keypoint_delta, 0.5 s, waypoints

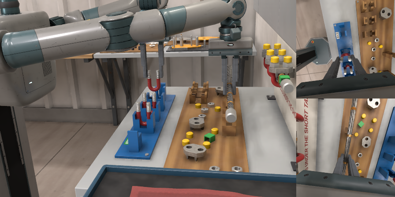R 240 343 1030, 0 100 0, -98 0 21, 16. L 0 310 1167, 0 100 0, 98 0 -20, 46. Camera 447, -2 33 95, 100 6 0

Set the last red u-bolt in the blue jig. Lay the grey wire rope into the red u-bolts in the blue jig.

R499496500484500503516500496 L501523500491499502510499498
